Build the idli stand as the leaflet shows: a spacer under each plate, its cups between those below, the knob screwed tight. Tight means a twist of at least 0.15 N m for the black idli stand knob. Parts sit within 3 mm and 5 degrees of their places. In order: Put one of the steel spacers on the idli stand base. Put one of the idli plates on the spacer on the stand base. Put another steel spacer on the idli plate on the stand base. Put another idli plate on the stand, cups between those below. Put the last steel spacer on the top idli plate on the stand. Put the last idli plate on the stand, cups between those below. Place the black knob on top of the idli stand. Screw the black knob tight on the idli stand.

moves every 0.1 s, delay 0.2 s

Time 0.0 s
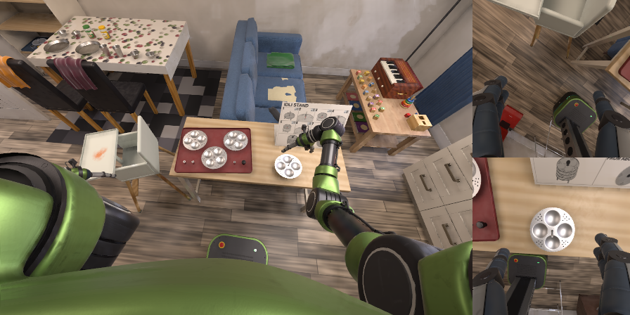C561 R581702370499599515600500506126t500425646i512574647m488574647e572644281 L334697322496599514589498545126t500575645i512426647m488426647e399643271

R501499499 L501499499
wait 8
R501500498 L502499499t500499500i500501500m500501500
R504500493502502502500 L510500501501499503500t500491500i500509500m500509500
R507500488504504503500 L520502504502498506500t500488500i500512500m500512500
R512500479506508506500 L535506507503496510500t500489500i500511500m500511500
R517500473508510508500 L546507510504495513500t500489500i500511500m500511500
R520500467510513509500 L554509512505494515500t500489500i500511500m500511500
R522500464511514510500 L555509513505494516500t500489500i500511500m500511500
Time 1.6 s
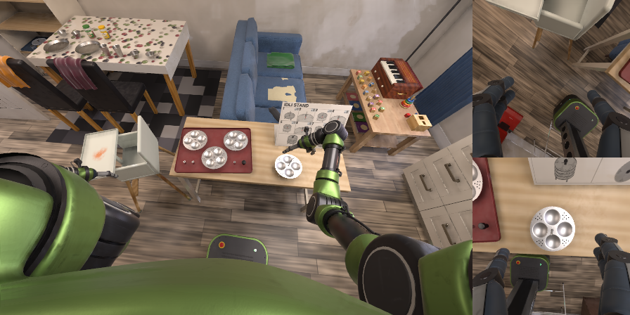C561 R583702367497598519600503502126t500425646i512574647m488574647e572647276 L340698323489598515588502547110t500564646i512437647m488437647e408648269

R521500463511514510500 L547508511504495514500t500489500i500511500m500511500
R520500466511513510500 L537506509503496511500t500489498i500511497m500511497
R516499472509511508500 L530506508503497509500t500489494i500511493m500511493
R512499478507509506500 L530507508503497509500t500488488i500512487m500512487
R509500482505507505500 L536508510504496510500t500488485i500512486m500512486
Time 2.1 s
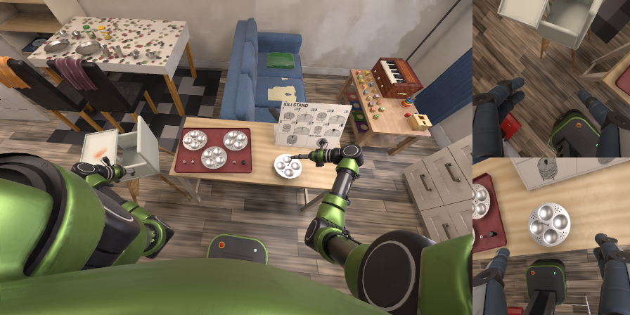C561 R591702353488593536597519483126t500425646i512574647m488574647e569655257 L359702330467593519582518555078t500548646i512453646m488453646e433657260

R510500482505507505500 L542508511504495512500t500489489i500511490m500511490
R513500478507509506500 L541507510504496512500t500489494i500511495m500511495
R516500473508511507500 L535506508503497511500t500490498i500510499m500510499
R517500470509512508500 L530505506503497509500t500495498i500504499m500504499
R516500470509511508500 L530506507503497509500t500497500i500502500m500502500
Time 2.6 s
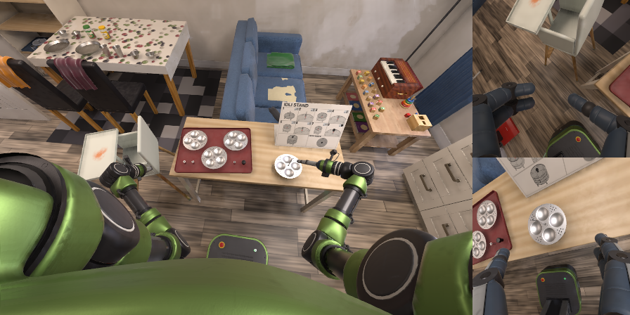C561 R597702344485587546592530474126t500425646i512574647m488574647e566657247 L375705334452585520574528561042t500530630i512472631m488472631e448658249

R513500475508510507500 L538508510504496511500t500496499i500503499m500503499
R510500480506508505500 L548511513504495514500t500491496i500507498m500507498
R509500482505507504500 L553512514505494515500t500499500i500501500m500501500
R510500481506507505500 L551511514505495515500t500495498i500504499m500504499
R513500476508509507500 L542508511505496512500t500503502i500498501m500498501
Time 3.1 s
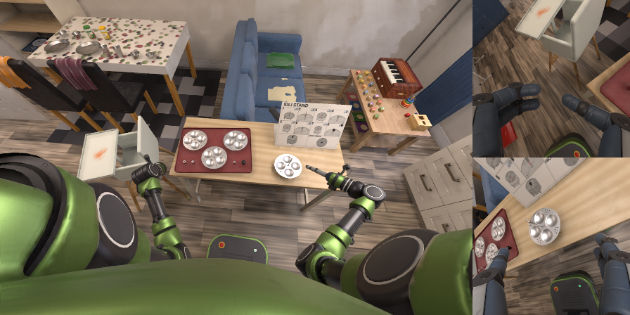C561 R603702334484580558583543465126t500425646i512574647m488574647e561658239 L389708338439577520566536566028t500523629i512478630m488478630e452657238

R516500471509512508500 L530505508504498509500t500502502
R518500466510514509500 L516503504i500498501m500498501
R519500464511514510500 L506501501
R518500465511513510500
R517500469509512508500
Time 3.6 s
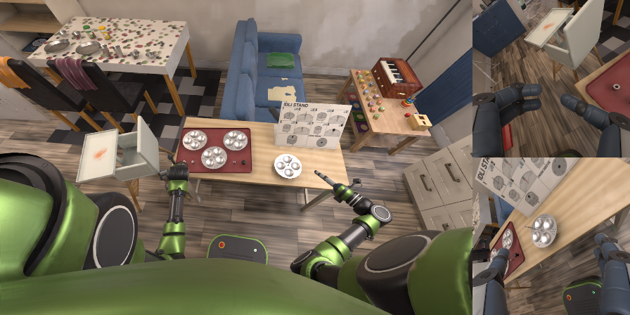C561 R609702323486570570571556458126t500425646i512574647m488574647e555658235 L407712344424561520554543572025t500521629i512479630m488479630e447657235

R513500476507510506500
R509500483505507505500
R505500491503504503500
hold
hold
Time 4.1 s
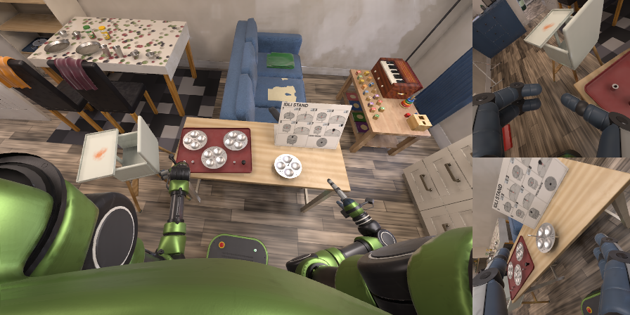C561 R616701311491558581556570456126t500425646i512574647m488574647e552658234 L408712344424561520554543572026t500522629i512479630m488479630e447657235

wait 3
R499499498
L499500498
hold
L499500498500499500500
hold
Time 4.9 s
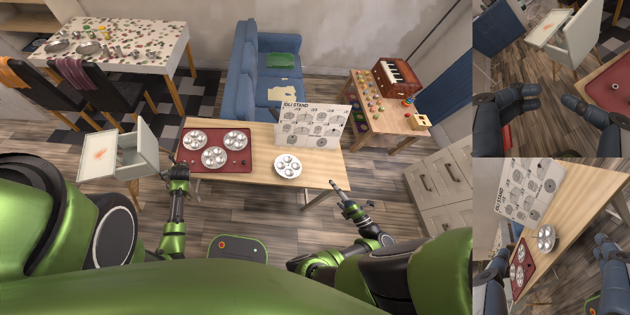C561 R617701310492557582555571456126t500425646i512574647m488574647e552658234 L408712344424561520554543572026t500522629i512479630m488479630e447657235

L500499499
hold
B503500500
B511498500
B523496500
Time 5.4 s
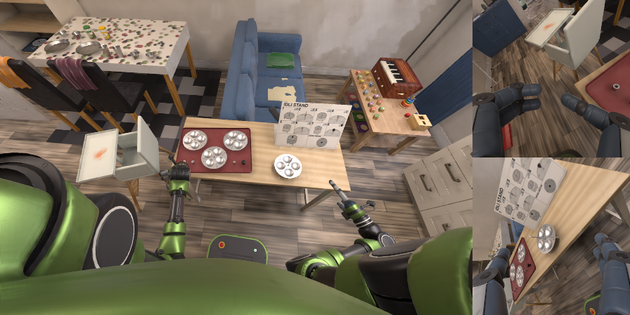C561 R617701310492557582555571456126t500425646i512574647m488574647e552658234 L408712344424561520553543573026t500522629i512479630m488479630e447657235

B536495500
B545494500
B552493500
B555492500
B555492500
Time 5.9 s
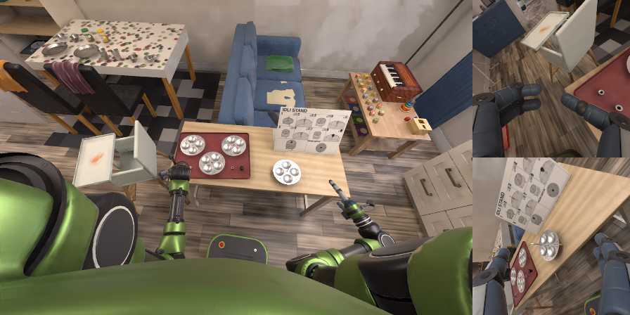C561 R617701312492557582555571456126t500425646i512574647m488574647e552658236 L408711345424561520553543573026t500522629i512479630m488479630e448657237

B551493500
B546494500
B537495500
B526496500
B514498500
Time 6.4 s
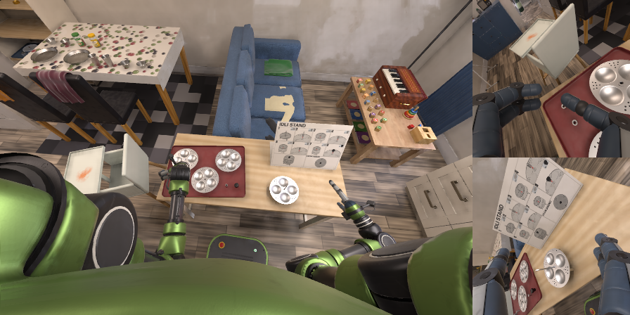C561 R617702309491557581555571456126t500425646i512574647m488574647e551658233 L407712343423561519553543573026t500522629i512479630m488479630e447657233

hold
hold
hold
hold
hold
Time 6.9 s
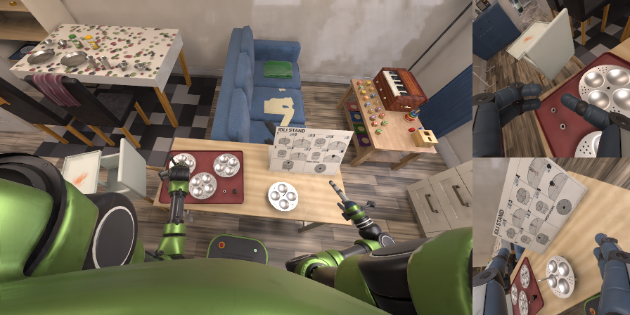C561 R617701309492557582555571456126t500425646i512574647m488574647e551658233 L407711343423561519553543573026t500522629i512479630m488479630e447657233

hold
hold
hold
hold
R499499498 L499500498
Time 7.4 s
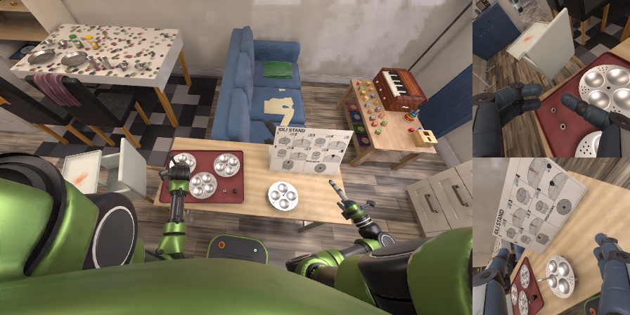C561 R617702310492557582555571456126t500425646i512574647m488574647e552658233 L408712343423561519553543573026t500522629i512479630m488479630e447657234

R499504499e500505500 L499505499e500505500
R500513500e500513500 L500513500e500513500
R500522500e501521500 L500522500e500521500
R500528500e501525500 L500527500e500525500
R500529499e501526500 L500529499e500526501
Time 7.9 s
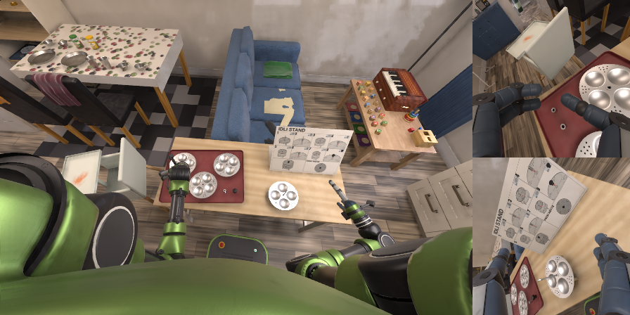C561 R617702310492557582555571456126t500425646i512574647m488574647e552658234 L408712344424561520553543573026t500522629i512479630m488479630e447657235

R499526499e500526500 L499526499e500526500
R499518498e498524500 L499519499e500524499
R499509499
hold
L500500499
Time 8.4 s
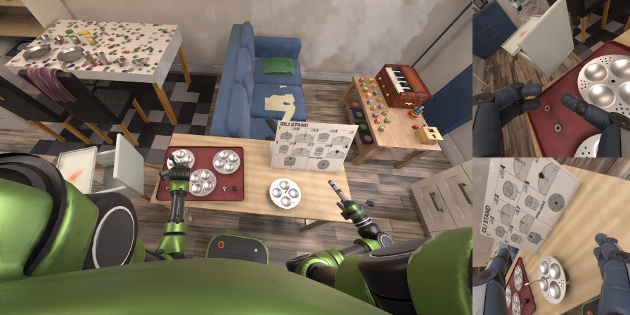C561 R617703310492557582555571456126t500425646i512574647m488574647e552659234 L408713344423561520553543573026t500522629i512479630m488479630e447658235

hold
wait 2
L497507495500499500500
L495514491500498500500
L493519489500497500500
L493520488500497500500
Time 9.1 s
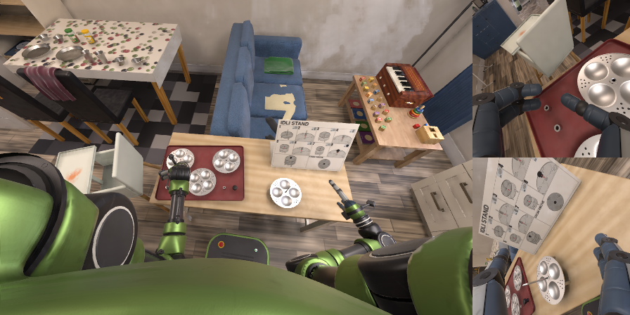C561 R617701310492557582555571456126t500425646i512574647m488574647e552658234 L407712343423561519553543573026t500522629i512479630m488479630e447657235

L493520488500496499500
L493520488500496499500
L493520488500496500500
L493520488500497500500
L493520488500497500500
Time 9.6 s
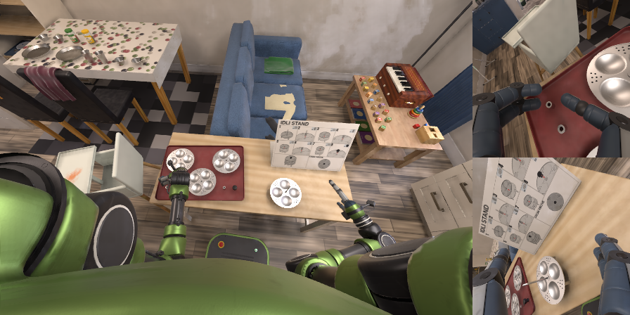C561 R617701310492557582555571456126t500425646i512574647m488574647e552658234 L405721339423562515549543575026t500522629i512479630m488479630e448657234

L493518489500497500500
L495512493
hold
hold
hold
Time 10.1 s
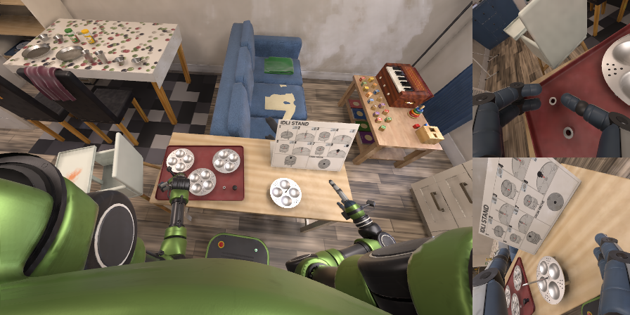C561 R617701310492557582555571456126t500425646i512574647m488574647e552658234 L402729334422562512546543578026t500522629i512479630m488479630e449657234

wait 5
L496505498
L493511497
L490516496
L491517496501500499500
L494517497
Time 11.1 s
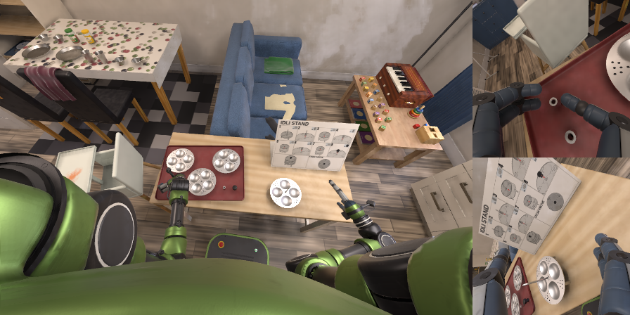C561 R617701310492557582555571456126t500425646i512574647m488574647e552658234 L400732334422562511546543578026t500522629i512479630m488479630e449657235

L497515498
L498514499
L499513499
L500509500
hold
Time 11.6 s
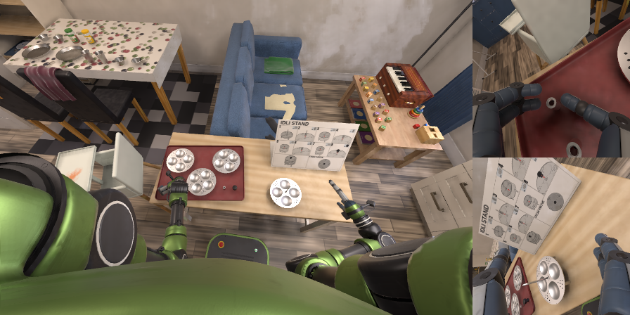C561 R617701310492557582555571456126t500425646i512574647m488574647e552658234 L398738333423562512546543578026t500522629i512479630m488479630e449657237

hold
Lt500496500i500504500m500504500
Lt500495500i500505500m500505500
Lt500495500
Lt500495500i500505500m500505500
Lt500495500i500505500m500505500
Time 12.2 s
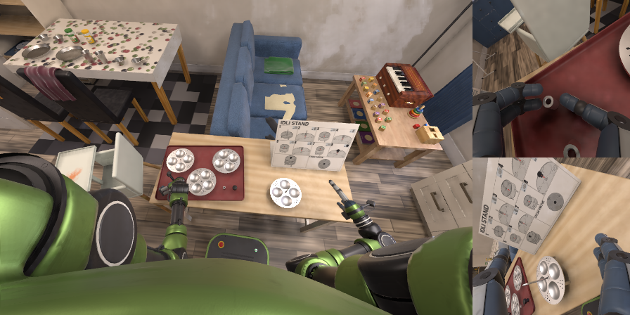C561 R617701310492557582555571456126t500425646i512574647m488574647e552658234 L398741333423562512546543578020t500519630i512482630m488482630e449657238

Lt500495500
Lt500495500i500505500m500505500
Lt500500499i500505500m500499500
Lt500501500m500499500
Li500505500
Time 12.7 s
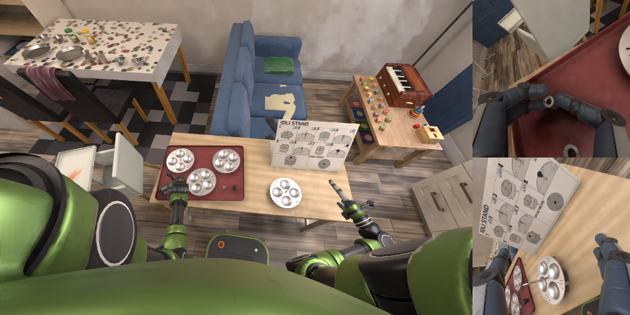C561 R617701310492557582555571456126t500425646i512574647m488574647e552658234 L398741333423562512546542578008t500513630i512488630m488487631e449657238

Li500505500
Lt500498499i500500499m500501499
Lt500496498i500501499m500504499
Lt500495498
Lm500504499
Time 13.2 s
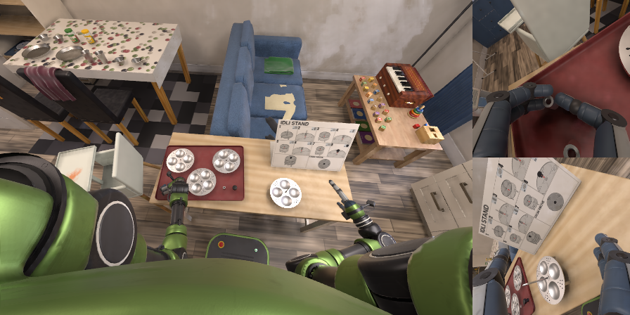C561 R617701310492557582555571456126t500425646i512574647m488574647e552658234 L398741333423562512546542578007t500514630i512494630m488486631e449657238

hold
Lm500504498
Li500501500
hold
hold
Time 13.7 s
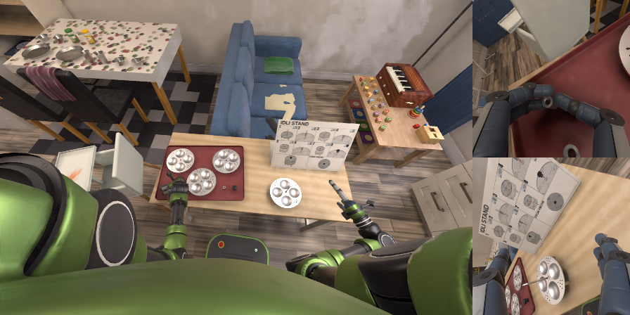C561 R617701310492557582555571456126t500425646i512574647m488574647e552658234 L398741333423562512546542578004t500511629i512494629m488486631e449657238

L500491499
L501482499
L508476498500502500500
L518476497500505500500
L534480496500510500500
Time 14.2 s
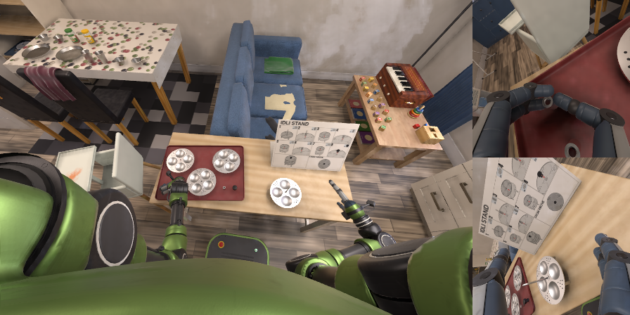C561 R617701310492557582555571456126t500425646i512574647m488574647e552658234 L398738333423562512546542578003t500511629i512495629m488487631e449657237

L548484496500514500500
L558487495500518500500
L562488495500519500500
L564488495500520500500
L565488495500520500500
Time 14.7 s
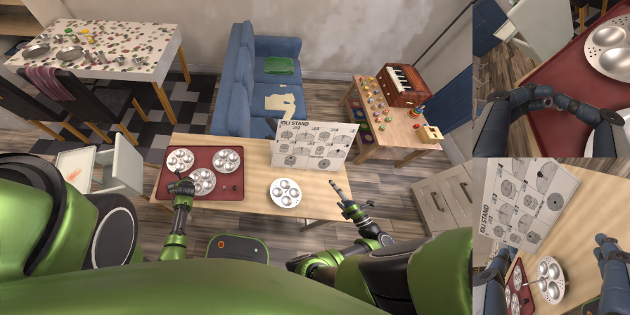C561 R617702310492557582555571456126t500425646i512574647m488574647e552658234 L414730332425562524558543570003t500511629i512495629m488487631e446655227

L565488495500520500500
L565489495500519500500
L562489495500518499500
L556490496500517499500
L545492496500514499500
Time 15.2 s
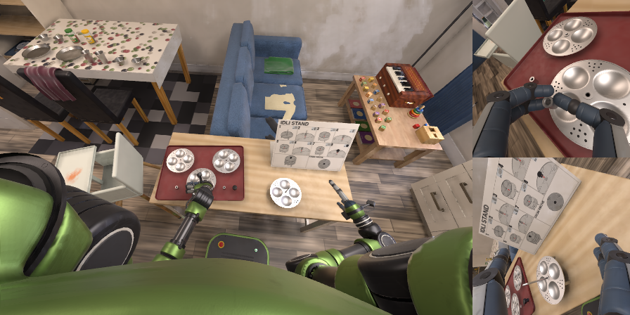C561 R617701310492557582555571456126t500425646i512574647m488574647e552658234 L440725331434562543574543552003t500511629i512495629m488487631e434653222

L536494497500511500500
L531494498500510500500
L532494498499510500500
L540491497499512500500
L549488497500515499500
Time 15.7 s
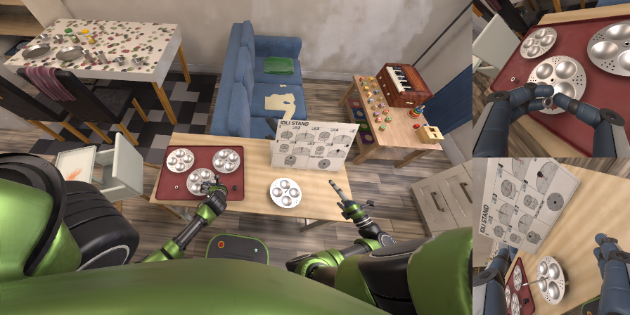C561 R617701310492557582555571456126t500425646i512574647m488574647e552658234 L463721330446561557584543533003t500511629i512495629m488487631e427653227

L557486496500518499500m500505498
L560484496500519500500
L560483496500518500500
L555483496500516500500
L546485497500514499500
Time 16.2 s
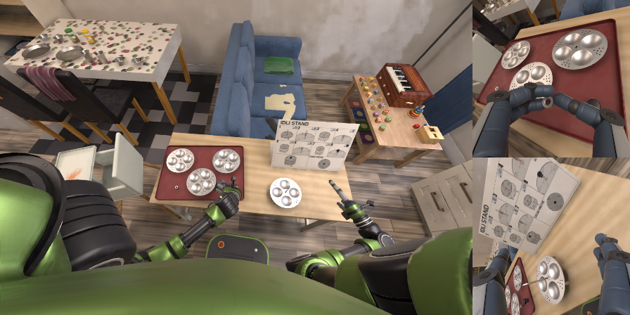C561 R617701310492557582555571456126t500425646i512574647m488574647e552658234 L485716329460562568589543513003t500511629i512495629m488487631e427655235

L536488497499511499500
L529490498499509499500
L529490498500509500500
L536488498500512500500
L546487496500515500500
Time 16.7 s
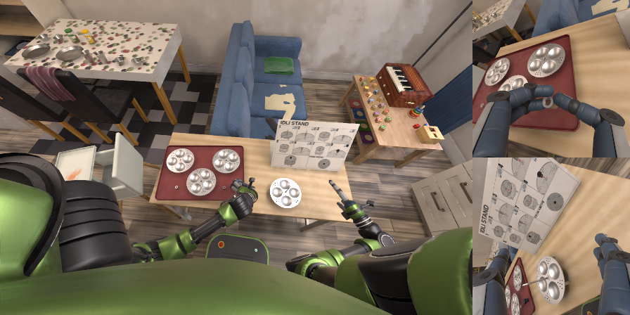C561 R617702310492557582555571456126t500425646i512574647m488574647e552658234 L505710328475562574590543495003t500511629i512495629m488487631e431657241

L555486496500517500500
L561487496500519500500
L564488496500519500500
L565491496499520499500
L565493496499520499500
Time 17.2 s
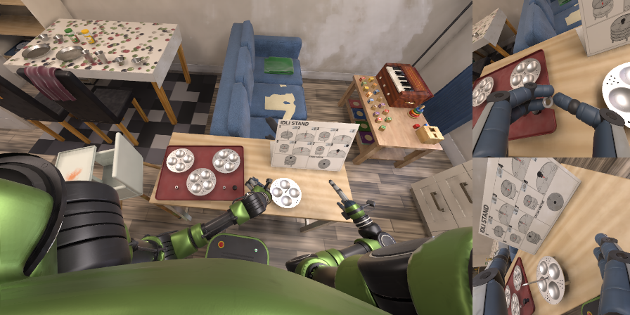C561 R617702310492557582555571456126t500425646i512574647m488574647e552658234 L526704327491561578586544475003t500511629i512495629m488487631e440658247

L563496497499520499500
L558497497500518500500
L552498497500516500500
L540500497500513500500t500498500m500505497
L528502498500510499500
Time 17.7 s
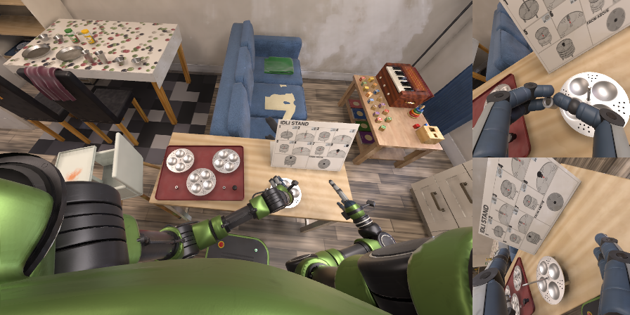C561 R617702310492557582555571456126t500425646i512574647m488574647e551658234 L555702326514562577576544451003t500511629i512495629m488487631e455658255

L515506498
L507509499500503499500
L501508499
R499499499
hold
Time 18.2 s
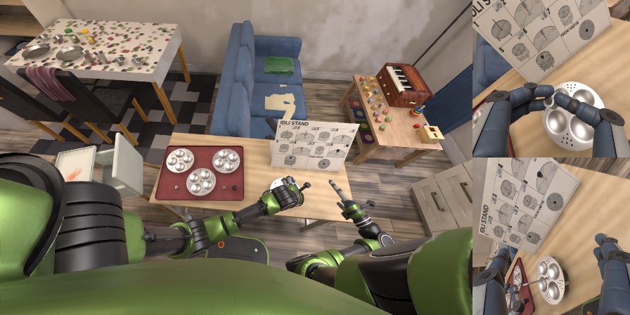C561 R617702310492557582555571456126t500425646i512574647m488574647e551658234 L568704325525562575568544442004t500512630i512495629m488488630e463656258

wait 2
L499499499
hold
Lt500497498m500503499
hold
L498499499
hold
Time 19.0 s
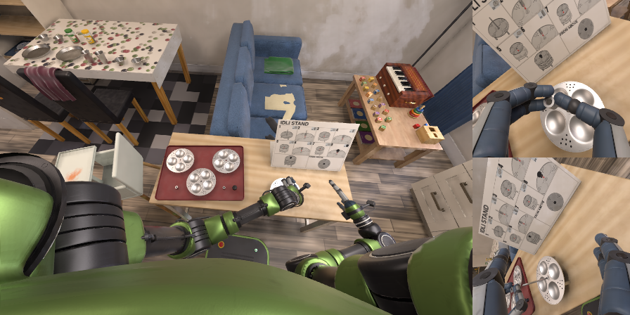C561 R617702310492557582555571456126t500425646i512574647m488574647e551658234 L568705325525562575568543441004t500512630i512495629m488488630e463656258

hold
L499499499
hold
L499500500
L500503501
L500505502499500500500
L500507501
